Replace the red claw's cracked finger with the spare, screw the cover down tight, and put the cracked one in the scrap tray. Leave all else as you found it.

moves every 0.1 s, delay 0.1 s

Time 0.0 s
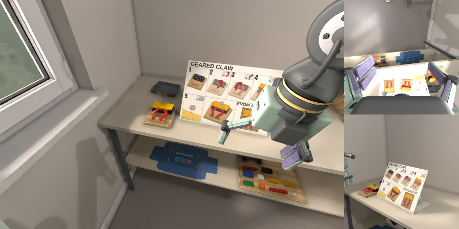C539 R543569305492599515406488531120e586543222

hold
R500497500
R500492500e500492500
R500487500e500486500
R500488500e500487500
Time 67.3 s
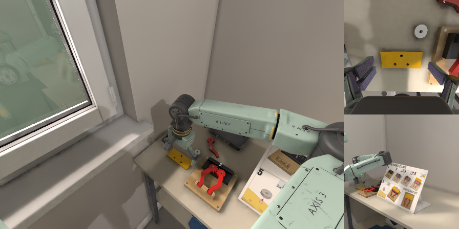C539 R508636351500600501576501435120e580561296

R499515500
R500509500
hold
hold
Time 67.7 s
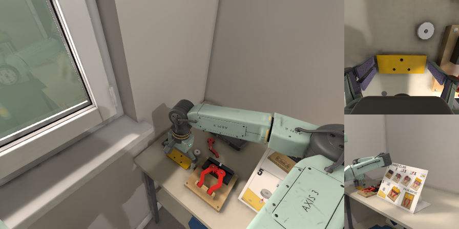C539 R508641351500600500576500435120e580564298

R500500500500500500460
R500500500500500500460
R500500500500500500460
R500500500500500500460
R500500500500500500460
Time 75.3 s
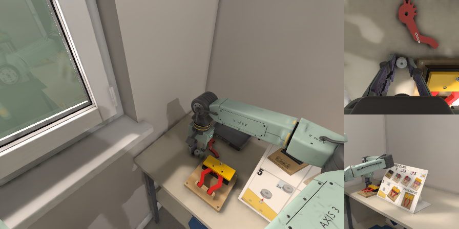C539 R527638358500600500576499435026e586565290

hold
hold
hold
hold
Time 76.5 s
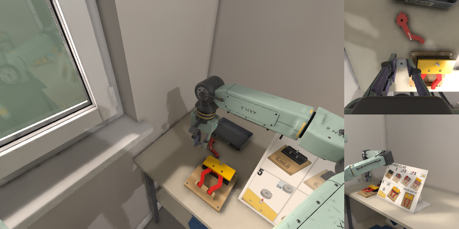C539 R530621355500600500576500435025e586558286

R527494470500500500500
R530498467
R529500467
R521506476
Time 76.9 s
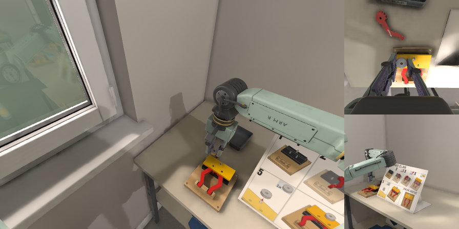C539 R541618342500600501576500435025e592557270

R512510487
R505507495500500500500
R502502498
hold
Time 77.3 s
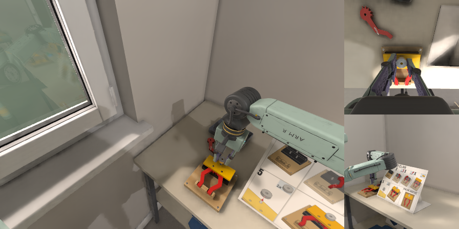C539 R546621337500600501576501435025e594559260

hold
R499504501499500500500
R499508501
R500509501
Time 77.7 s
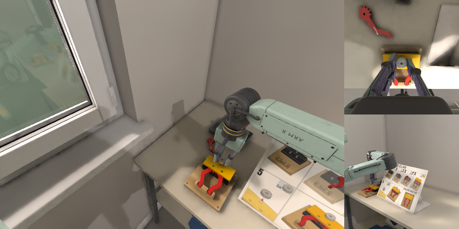C539 R546622337500600500576500435025e594559260

R500508500
R500505500
hold
hold
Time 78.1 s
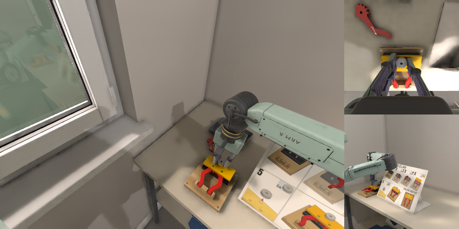C539 R546625337500600500576500435025e595560261

R500501500500521500500
R500501500500543500500
R500501501500551500500
R500501501501551500500
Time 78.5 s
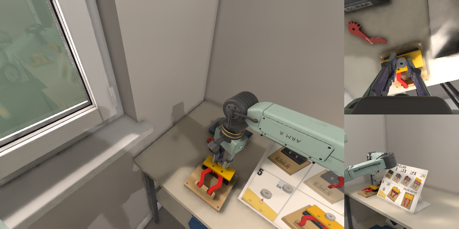C539 R546625337500600499543500410025e594558261

R500501501501551500500
R500501501500550500500
R500501501501551500500e500500499
R500501501501550500500
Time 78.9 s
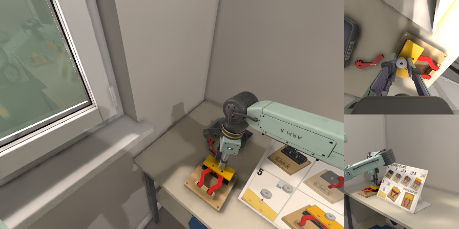C539 R546625337500600500458500409025e593553260

R500501501501551501500e498495499
R500501501501550500500e502505499
R500501501501550500500e502506500
R500500501501552500500
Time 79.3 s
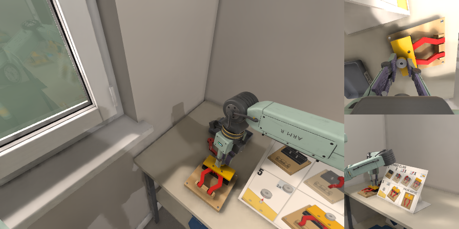C539 R546625337500600500411500455025e593552260

R500500501501552500500e500502501
R500500501500551500500e501504501
R500500501500550500500
R500500501501551500500e501502499
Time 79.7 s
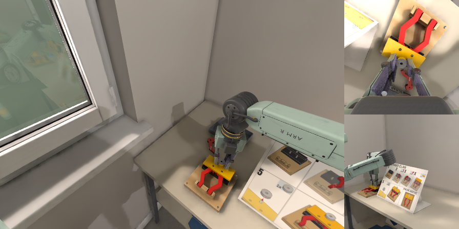C539 R546625337500600500405500531025e593553260

R500499501501550500500e502506500
R500499501500551500500
R500499501500550500500e501501500
R500499501501551500500e501504500
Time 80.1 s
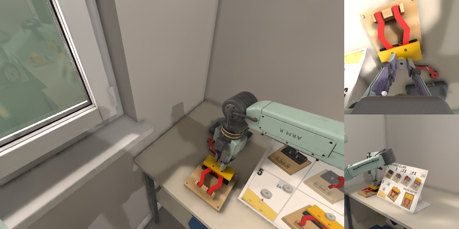C539 R546625337500600500454500589025e592551260

R500498501501551500500
R500498501501551500500e499497500
R500498501501551500500e501502500
R500498500501547500500
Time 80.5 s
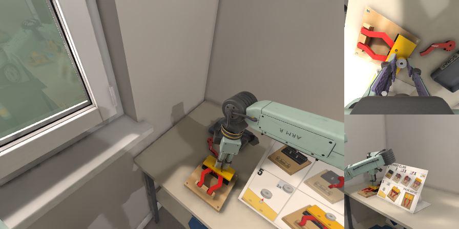C539 R546625337501600500529500596025e592552260

R500498500501530500500
hold
hold
R500498500500500500500
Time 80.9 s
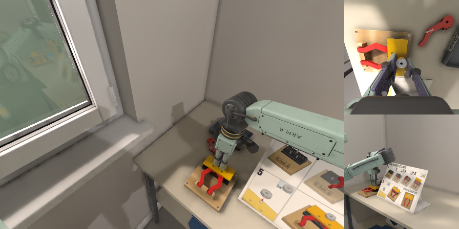C539 R546625337501600499561500579025e592550260

hold
R500498500500500500510
hold
R500498500500496500500
R500500500500477500500e504511500
R500501500500456500500
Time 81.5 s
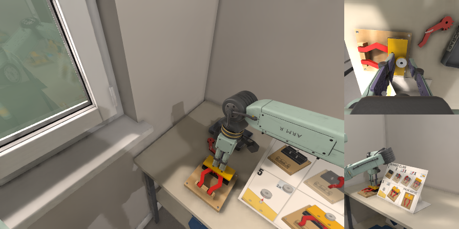C539 R546624337501600500559500581035e592550260

R500501500500448500500
R500500500500446500500
R500500500500446500500
R500501500500445500500
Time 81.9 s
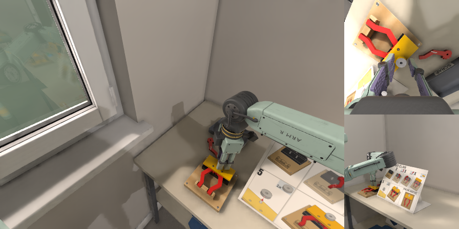C539 R546624337500600500489500599035e594557260

R500501500500445500500e503516502
R500500500500446499500
R500500500500446499500
R500500500500447500500
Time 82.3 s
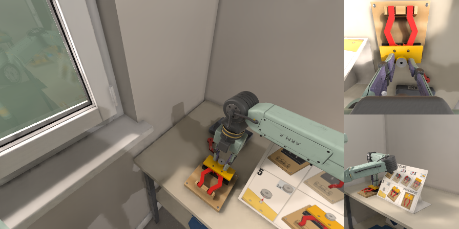C539 R546624337500600500419500558035e595563261

R500501500500446500500
R500501500500446500500e502516502
R499500500500446500500
R500500500500446500500
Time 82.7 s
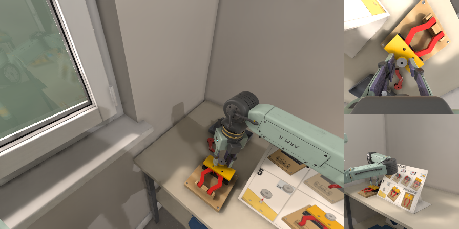C539 R546625337499600500405500470035e596570261

R500500500500446499500
R500500500500447499500
R500500500500446500500
R500500500500446500500
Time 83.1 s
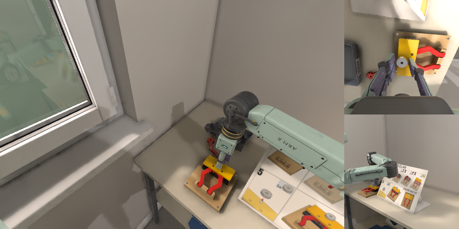C539 R546624337500600500458500409035e597574262

R500501500500445500500
R500501500500447499500e500510503
R500500500500446499500e500500501
R500500500500445500500e500491498
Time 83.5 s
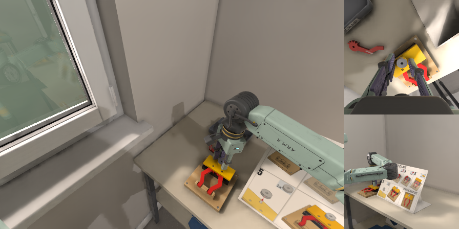C539 R546625337500600500528500404035e597577263

R500500500500446500500
R500500500500445499500
R500500500500446499500
R500501500499447500496
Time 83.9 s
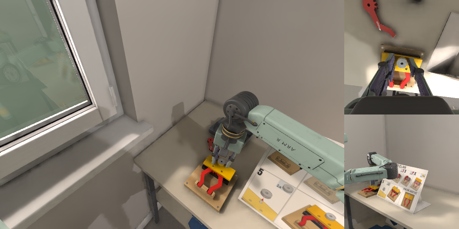C539 R546625337500600500591500458035e596576263

R500501500499445500500
R500500500500448500466
R500500500500468500500
R500500500500489500500
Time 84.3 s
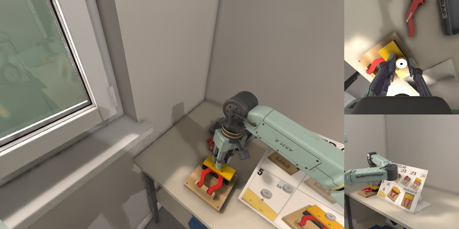C539 R546625337500600499593500536027e596579264

hold
hold
R500500500500524500500
R500500500500547500500
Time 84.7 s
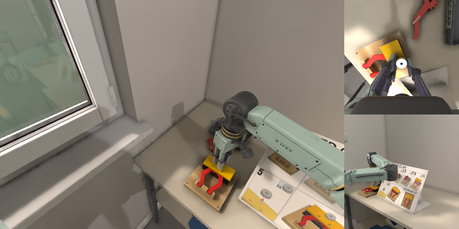C539 R546625337500600499589500545025e596579264

R500500500500553500500
R500500500500553499500
R500500500500555499500e500495500
R500500500500555500500
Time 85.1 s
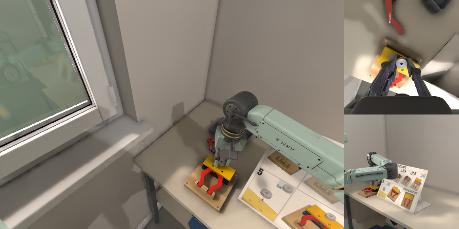C539 R546625337500600499596500471024e596575263

R500500500500553500500
R500500500500554499500
R500500500500554500500
R499500501500555500500
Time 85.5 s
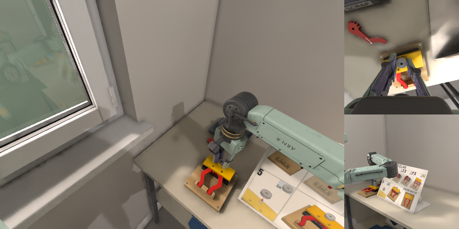C539 R546625337500600499543499410024e596573263

R499500501500554500500
R499500501500555500500
R500500501500554500500
R500500501500554500500
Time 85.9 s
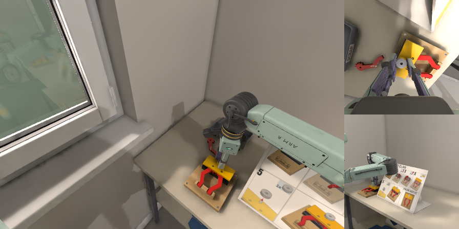C539 R546625337500600499461499408024e596568262

R500500501500555500500
R500500501500554500500
R500500501500553500500
R500500501500555500500
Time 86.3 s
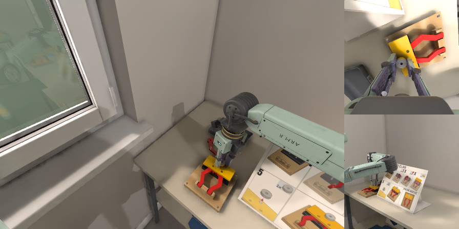C539 R546625336499600499406499466024e595562261

R500500501500555500500
R500501501500554500500
R500501501500554500500e496488500
R500501501500555500500
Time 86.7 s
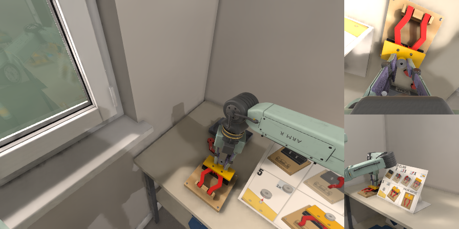C539 R546625337499600500412499547024e594556260

R500501501500554500500e496490501
R500501501500553500500e500502501
R501501501500554500500
R501501501500554500500e496489501
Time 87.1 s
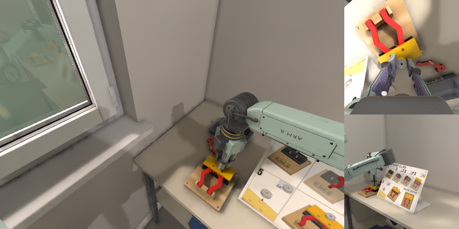C539 R546625337500600500476500597024e593552260

R500501501500554500500
R500501501500551500510e500500501
R500501500500531500500e503511502
R500501500500507500500
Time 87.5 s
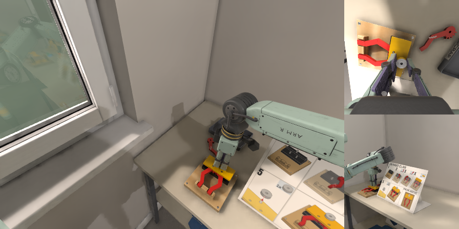C539 R546625337500600500553500585024e592549260

R500500500500478500500
R500499500500456500500
R501500500500447500500
R500500500500446500500e505518501
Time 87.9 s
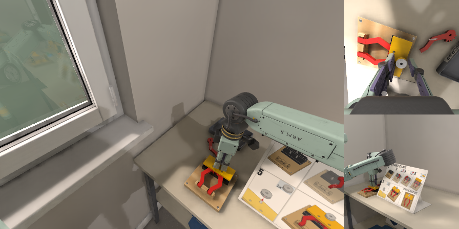C539 R546625337500600500530500595035e593553260

R500500500500445500500
R500500500500445500500
R500500500500446500500
R500500500500446500500
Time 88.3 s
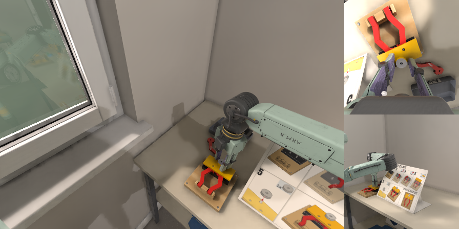C539 R546625337499600500450500586035e595560260

R500500500500445500500
R500500500500446500500e502515503
R500500500500446500500
R500500500500446500500
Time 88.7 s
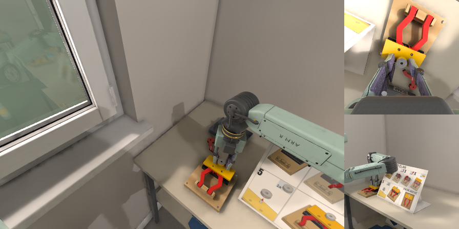C539 R546625337499600499402499522035e596566261

R500500500500445500500
R500500500500445500500
R500500500500446500500
R500500500500446500500
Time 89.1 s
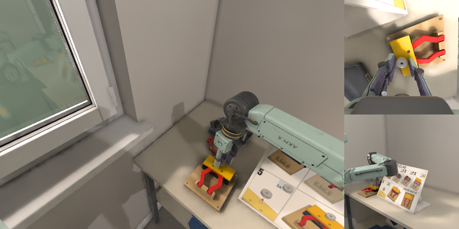C539 R546625337499600499419499442035e596571262

R500500500500445500500
R500500499500446500500e501512501
R500500500500447500500
R500500500500447500500
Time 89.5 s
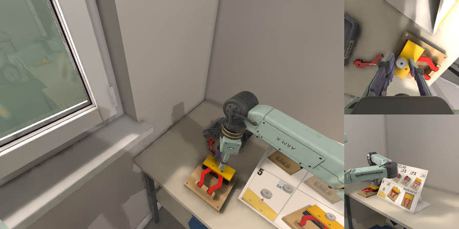C539 R546625336500600499498499400035e596576263

R500500500500445500500e500491498
R500500500500446500500
R500500500500446500500
R500500500500446500500
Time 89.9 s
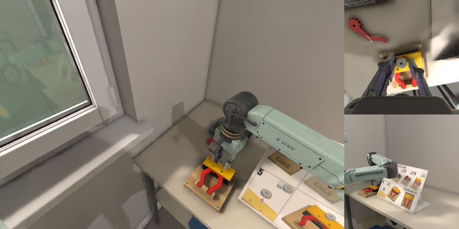C539 R546625337500600499565499424035e596575263

R501500500500446500500
R500500500500445500496
R500500500500446500500
R500500500500449500466
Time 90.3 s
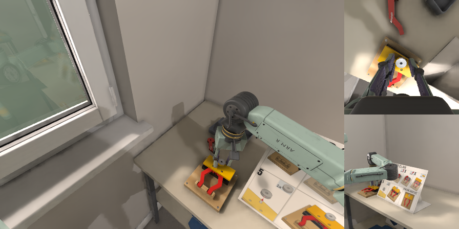C539 R546625337500600500600500496034e597578263

R500500500500469500500
R500500500501490500500
hold
R501500500500500499500
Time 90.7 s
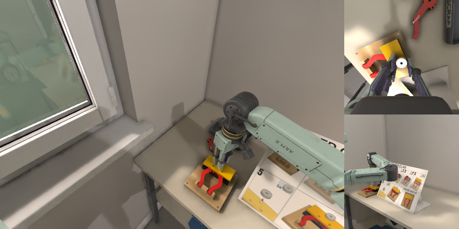C539 R546625336500600500590500544025e597580263

hold
hold
R501500500500524500500
R501500500500547500500
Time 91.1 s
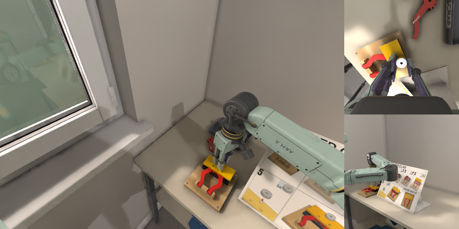C539 R546625336500600500592500540025e597579263

R501500500500554500500
R501500500500555500500
R501500500500555500500
R501500500500555500500
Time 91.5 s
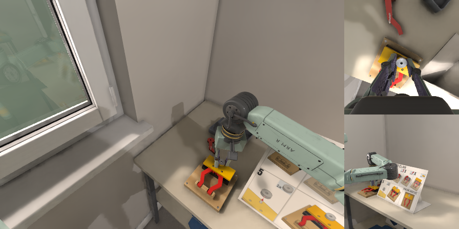C539 R546625336500600500596500471025e597576263

R501500500500556500500e500493498
R501500500500555500500
R501500500501555500500
R501500500501555500500
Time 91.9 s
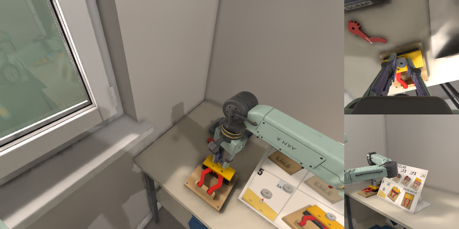C539 R546625336500600499543499410025e596572262

R501500500501556500500
R501500500501556500500
R501500500500555500500e500493497
R501500500500555500500
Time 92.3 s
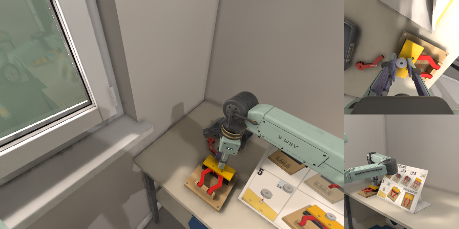C539 R546625337500600500453500412025e596567261

R501500500500556500500
R501500500500554500500
R501500500500556500500
R501500500500557500500
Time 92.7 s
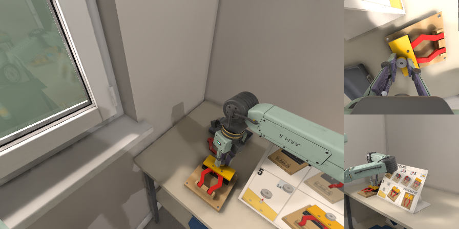C539 R546625337500600500406500465025e595563261

R501500500501555500500
R501500500501555500500
R501500500500555500500e498489498
R501500500500556501500
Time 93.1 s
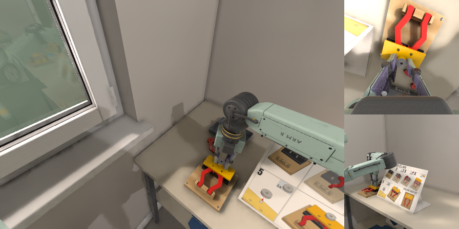C539 R546625337500600500417500555025e594556260

R501501500500555501500
R501501499500556500500e499495498
R501501500500555500500e501502499
R501501500500555500500
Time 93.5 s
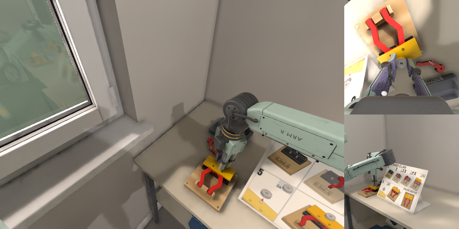C539 R546625337500600500475500597025e593553260

R501501500500555500500
R501501500500552500510e496486498
R501501500500531500500
R500500500500508500500
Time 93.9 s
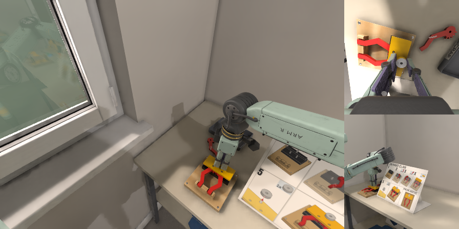C539 R546625337500600500553500585026e591549260

R499500500500479500500
R500500500500456500500
R500500500500446500500
R500500500500446500500
